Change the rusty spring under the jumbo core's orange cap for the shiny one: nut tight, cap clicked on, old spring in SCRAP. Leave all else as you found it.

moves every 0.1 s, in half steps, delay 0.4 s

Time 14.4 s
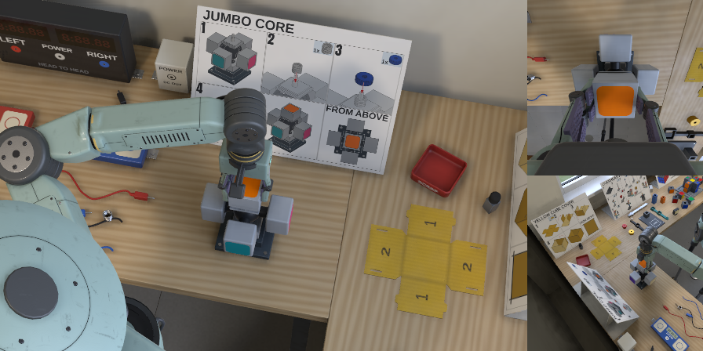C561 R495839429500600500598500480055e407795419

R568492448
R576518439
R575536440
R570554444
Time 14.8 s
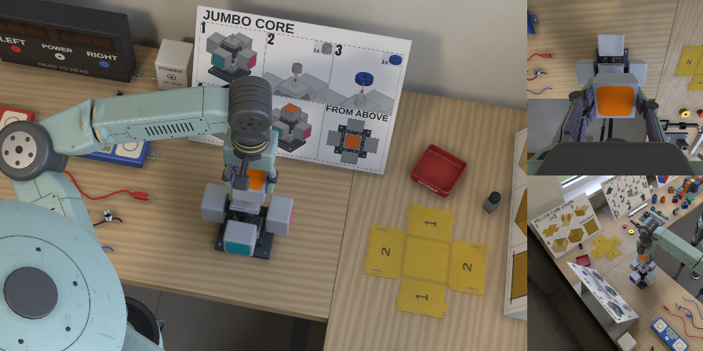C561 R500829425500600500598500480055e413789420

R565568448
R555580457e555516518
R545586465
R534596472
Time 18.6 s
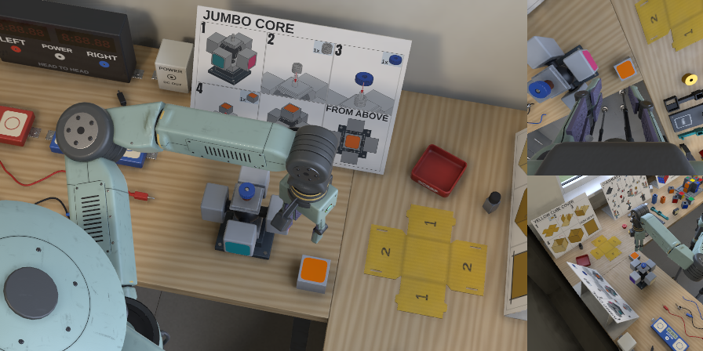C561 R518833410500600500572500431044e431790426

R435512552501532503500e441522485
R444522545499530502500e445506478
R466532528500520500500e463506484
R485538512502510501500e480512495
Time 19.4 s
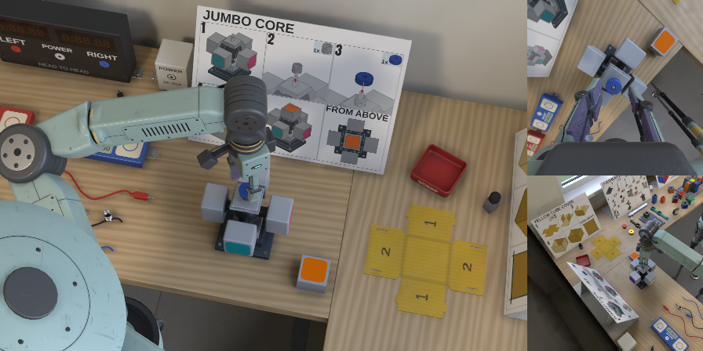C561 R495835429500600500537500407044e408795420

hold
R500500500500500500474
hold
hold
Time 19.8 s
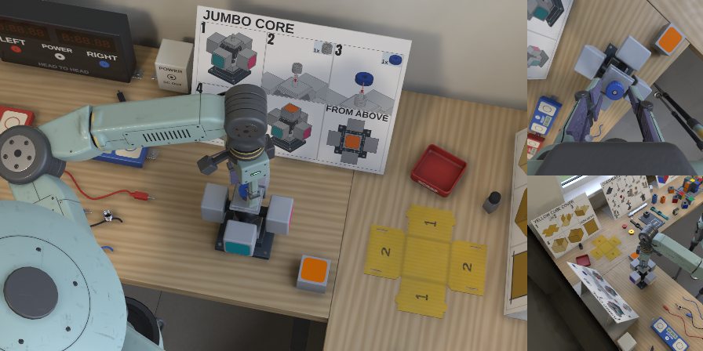C561 R495838429500600500537500407044e408796420

hold
hold
hold
hold
hold
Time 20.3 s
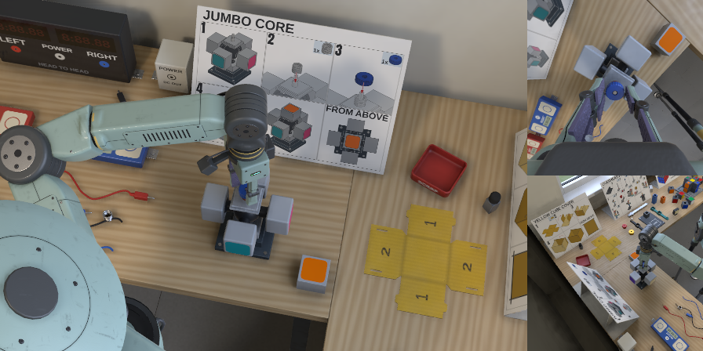C561 R495838429500600500537500407029e408797420

hold
hold
R500500500500456500500
R500500500500410500500
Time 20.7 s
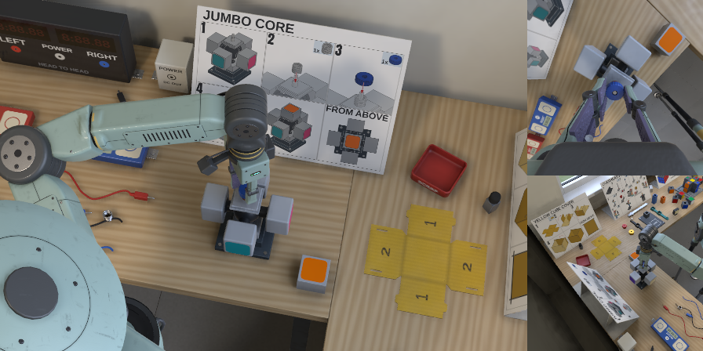C561 R495838429500600500537500407028e408797420

R500500500500390500500
R500500500500388500500e491450476
R499498502500390500500e496468483
R499498502500388500500e498484492
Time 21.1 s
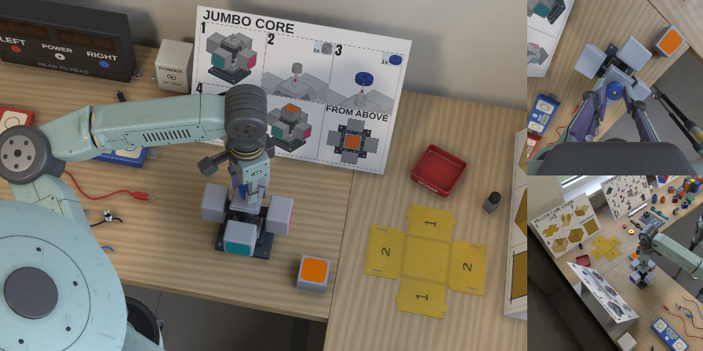C561 R495838429500600500556500417028e407793419

R500498500500390500500e498498499
R500498500500390500500e499494497
R498498499500388500500e499506502
R498498499500390500500e499496497
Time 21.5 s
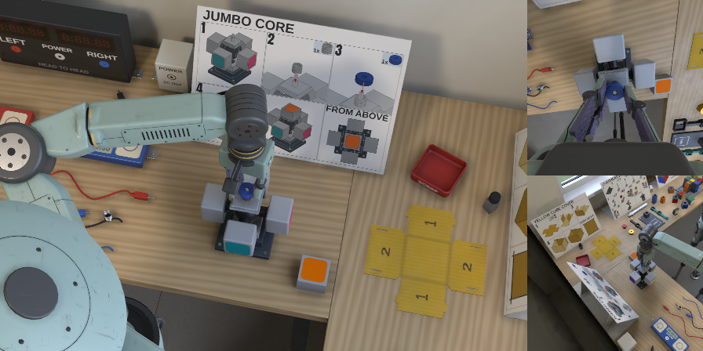C561 R496838429500600500599500484028e407787415

R498498499500388500500e499504502
R498498499500388500500e500500500
R498498499500388500500e499504502
R498498499500388500500e499494497
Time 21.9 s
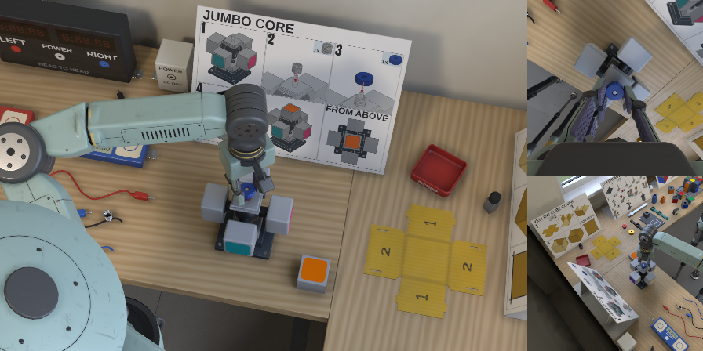C561 R496838429500600500580500560028e407786415

R498498499500390500500e500500500
R498496499500388500500e500492496
R498496499500388500500e501498498
R498496499500390500500e501504503
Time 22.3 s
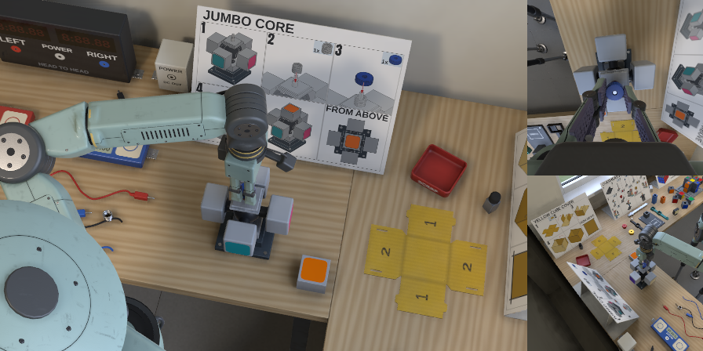C561 R496838429500600500511500599028e406786415

R499496497500388500500e500500500
R499496497500390500500e500498500
R501496498500388500500e499494497
R501496498500390500500e501504503
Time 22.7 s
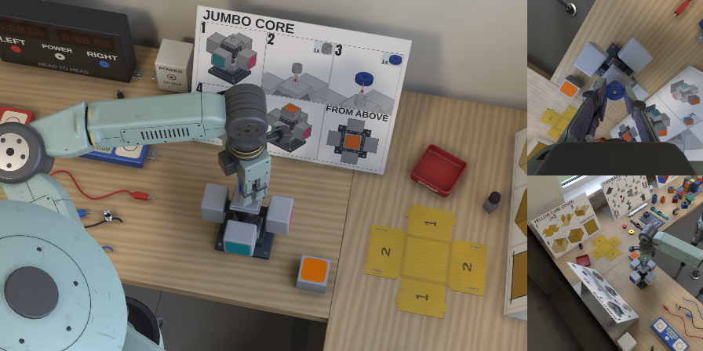C561 R495838429500600500435500576028e406786415

R500496500500388500500e499504502
R500496500500388500500e499504502
R500496500500390500500e499494497
R500496500500388500500e498498499
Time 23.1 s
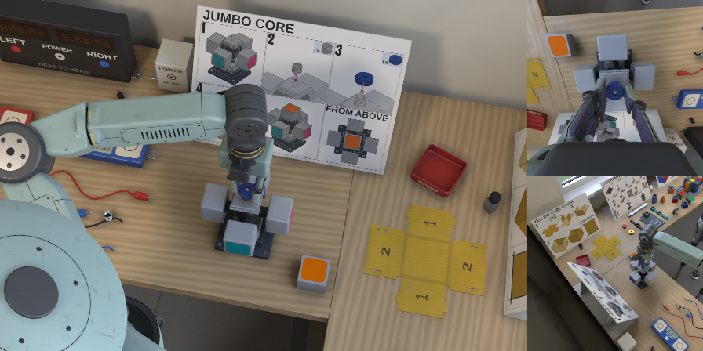C561 R495838429500600500400500506028e407786415

R500494500500390500500
R500494500501396498500e499468483
R500494500501432498500
R500496500500474500500
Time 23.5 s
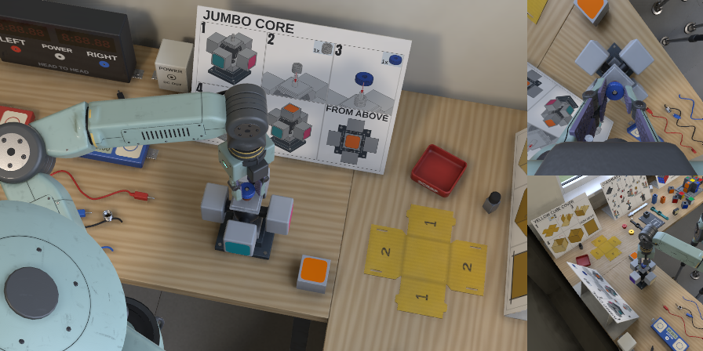C561 R495838429500600500427500431028e407786415

hold
hold
R500496500500500500511
hold
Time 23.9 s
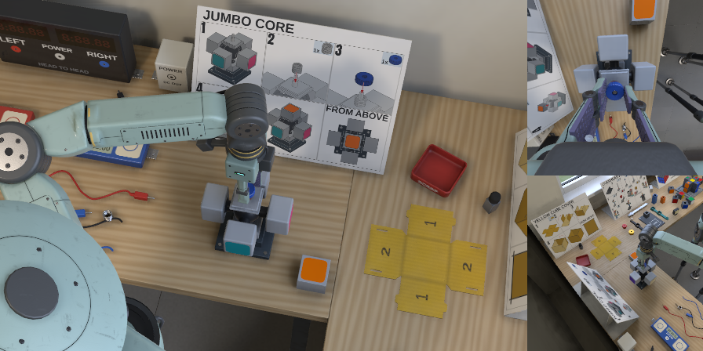C561 R495838429500600500478500402028e407782413

R500498500
hold
R500500500500508500500
R500500500500548500500
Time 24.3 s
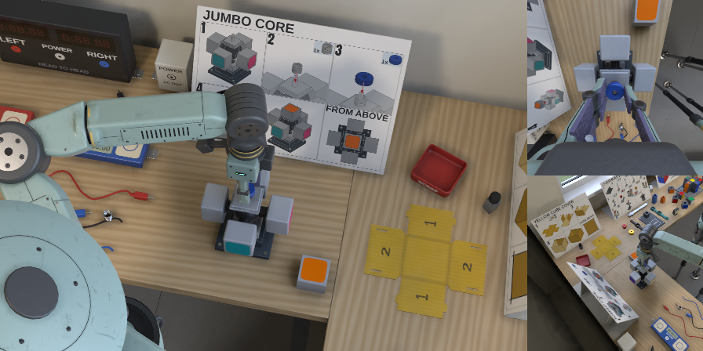C561 R495837429500600500479500402033e407781413

R500500500500590500500
R500502500500610500500
R500502500500612500500e504552524
R500500500500614500500
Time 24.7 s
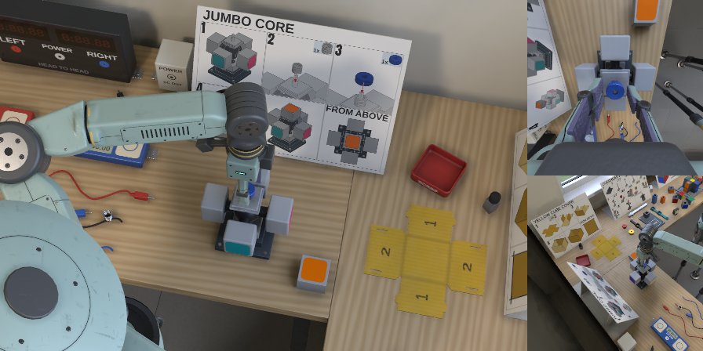C561 R495837429500600500474500403039e407783414

R500500500500614500500e504526512
R500502500502612501500e501510506
R498502499500614500500e500500500
R500500500500612500500e499506502
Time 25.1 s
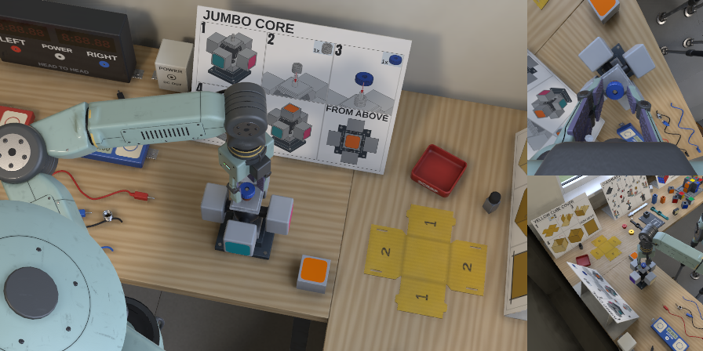C561 R495837429500600500412500452039e407794419

R500500500500612500500e500500500
R501500498500616500500e500500500
R500500500500616500500e498498499
R500500500500614500500e500500500
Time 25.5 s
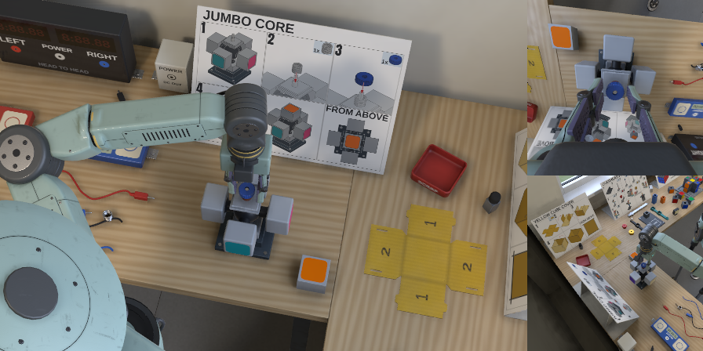C561 R495838429500600500405500531039e407795419

R500500500500612500500e498498499
R500500500500612500500e502502501
R500500500500614500500e498500499
R500502500500616500500e500502500
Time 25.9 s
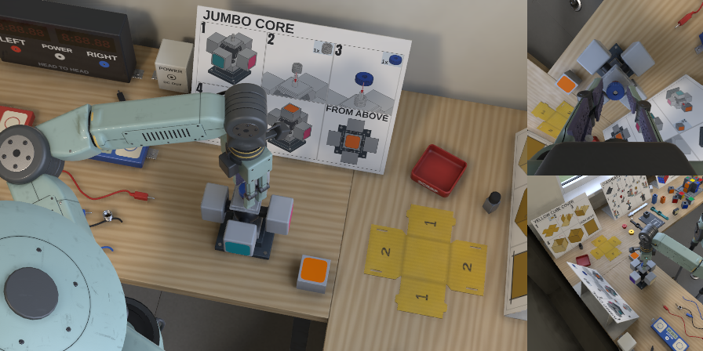C561 R495837429500600500460500592039e407795419

R500502500500614500500e498492496
R500500500500614500500e500500500
R500500500500614500500e498496499
R500500500500614500500e501506503
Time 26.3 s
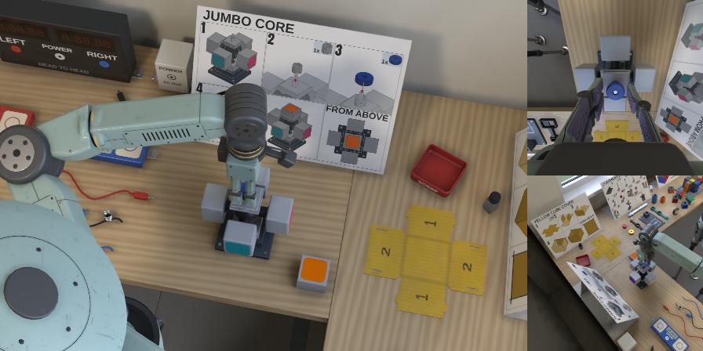C561 R495838429500600500541500591039e407795419

R500500500500614500500e498498499
R500500500500614500500e502504501
R500500500500614500500e499494497
R500500500500614500500e501506503
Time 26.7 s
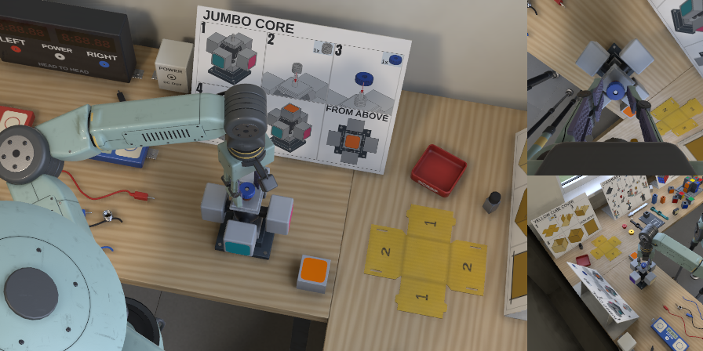C561 R495838429500600500595500531039e407795419

R500500500500614500500
R500502500500614500500e504512505
R502502501500606500500e502502501
R500500500500568500500
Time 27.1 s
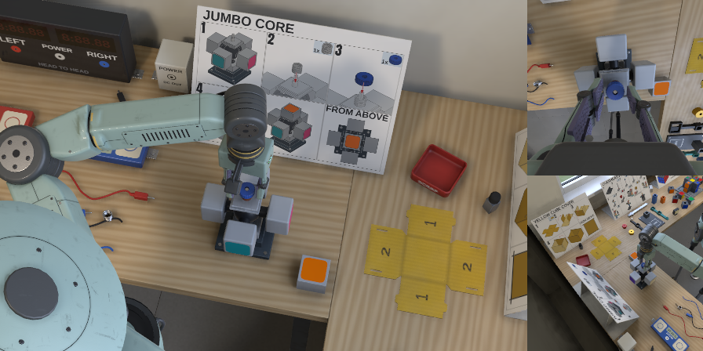C561 R495838429500600500587500450039e407795419

hold
hold
R500500500502500501479
hold
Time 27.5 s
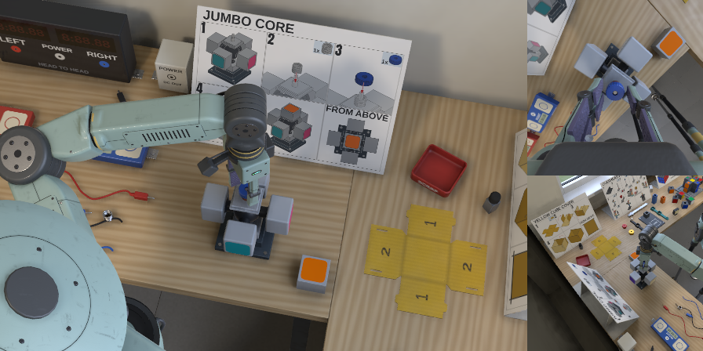C561 R495838429500600500528500404039e408798420

R500500500500500500500
hold
hold
hold
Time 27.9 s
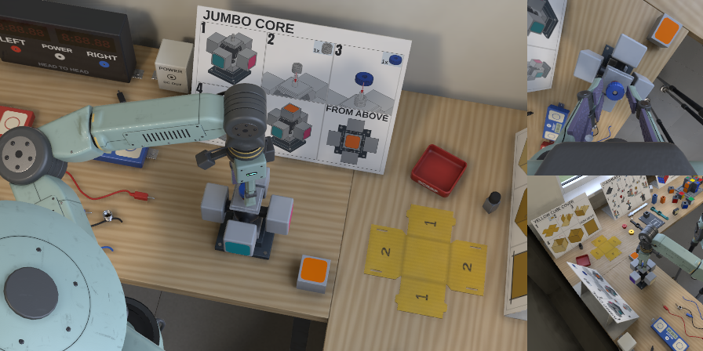C561 R495838429500600500523500403037e408798420

hold
hold
R500498500500492500500
R500498500500454500500
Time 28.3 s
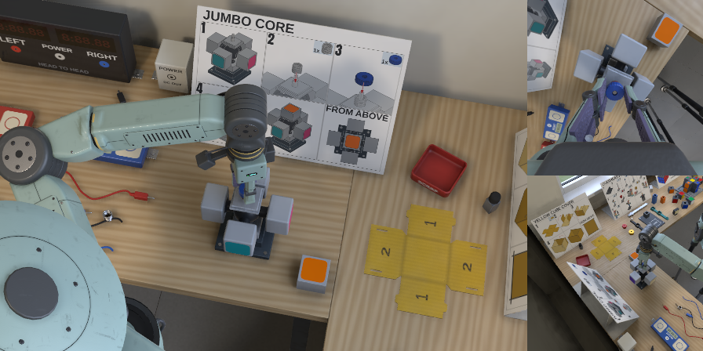C561 R495838429500600500523500403028e408798420

R500498500500412500500
R500498500500392500500e494452480
R499498502500386500500
R499498502500384500500
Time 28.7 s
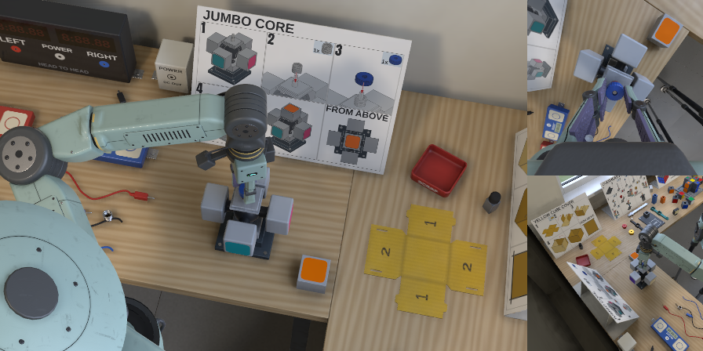C561 R495838429500600500529500404028e408797420

R499498502500384500500e498482492
R500498500500384500500e498492496
R500498500500384500500e498498499
R498498499500386500500e499504502
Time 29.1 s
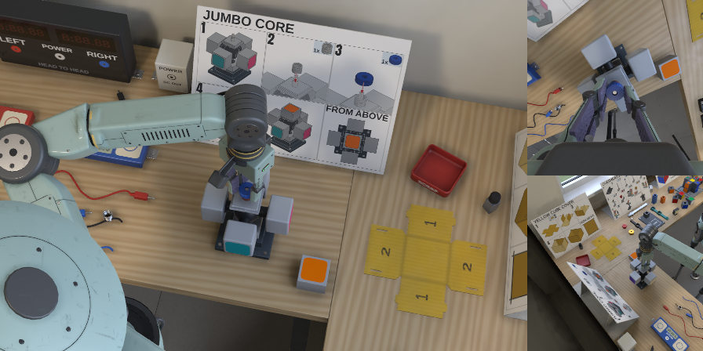C561 R496838429500600500588500452028e407787416

R498496499500386500500e498500499
R498496499500388500500e498498499
R498496499500384500500e499494497
R498496499500384500500e499504502
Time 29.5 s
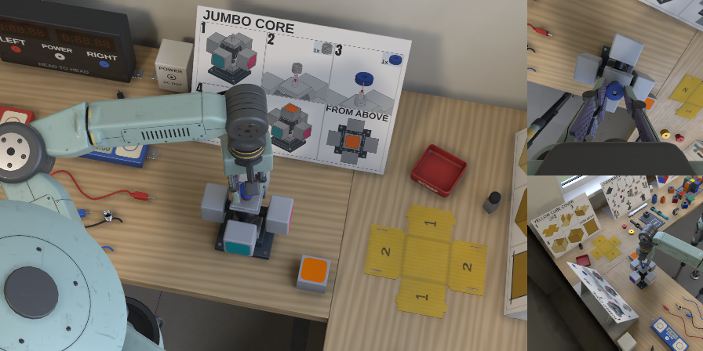C561 R496838429500600500594500534028e407787416

R498496499500384500500e500502500
R498496499500386500500e500502500
R498496499500384500500e498494496
R498496499500388500500e499496497
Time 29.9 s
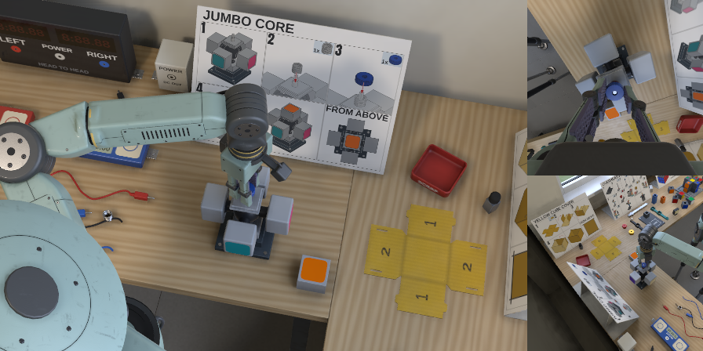C561 R496838429500600500539500592028e407786415

R499496497500386500500e500500500
R499496497500386500500e500498500
R499496497500386500500e501506503
R501494498500388500500e499494497
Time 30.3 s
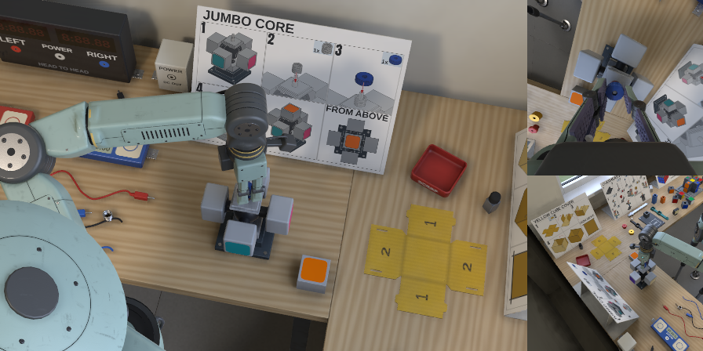C561 R495838429500600500457500590028e407786415

R501494498500386500500e500498500
R501494498500386500500e501494498
R500494500500386500500e502502501
R500494500500384500500e499494497
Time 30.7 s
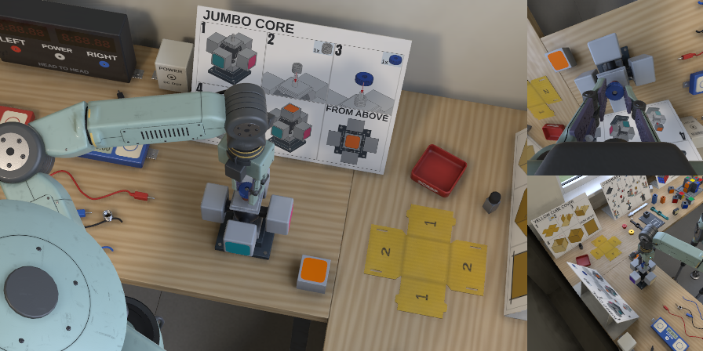C561 R495838429500600500404500530028e406786415

R500494500500384500500e501496498
R500494500500384500500
R500494500500396500500e502464482
R500494500500432500500
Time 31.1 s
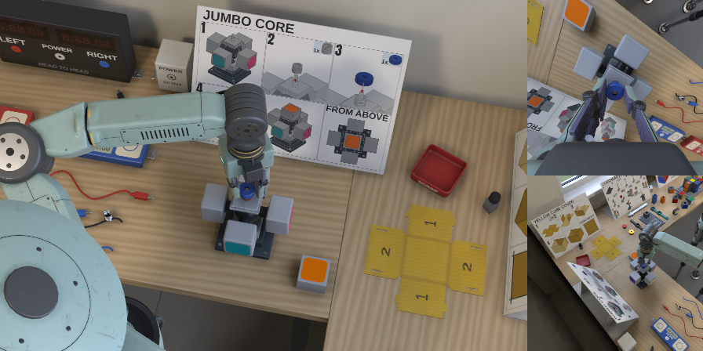C561 R495838429500600500414500450028e406786415

R500494500500474500500
hold
hold
R500494500500500500511
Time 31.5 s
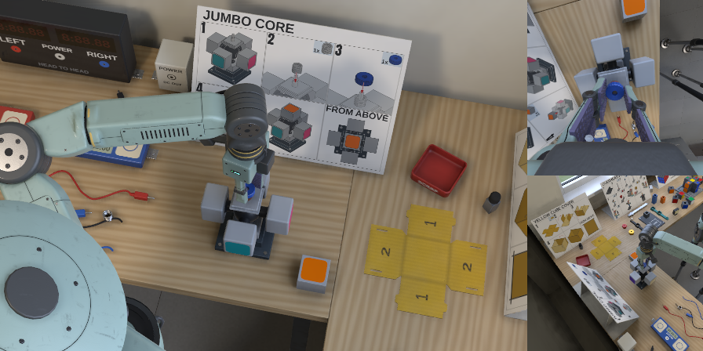C561 R495838429500600500474500403028e406781413

hold
hold
hold
R500502500500508500500
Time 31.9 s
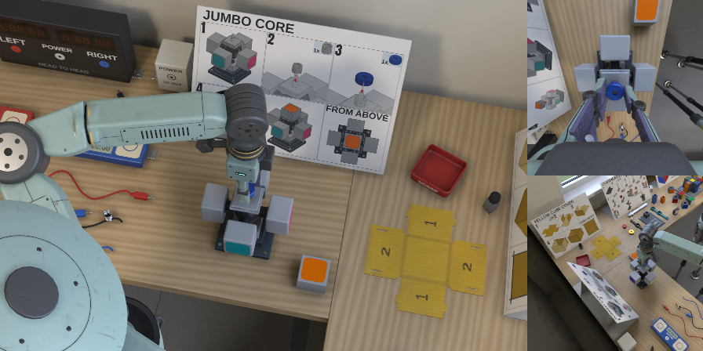C561 R495838429500600500479500402028e407781412

R500502500500546500500
R500500500500588500500
R500500500500610500500
R500502500500614500500e505554526
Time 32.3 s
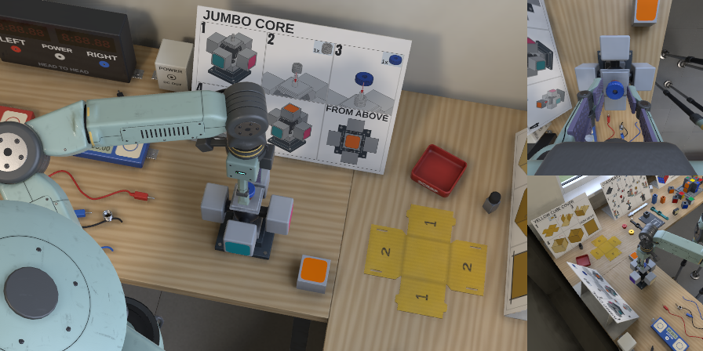C561 R495837429500600500477500403039e407781412

R500502500500612500500
R500502500500614500500e506528513
R500500500502614501500e503514507
R500500500502614501500e502500501
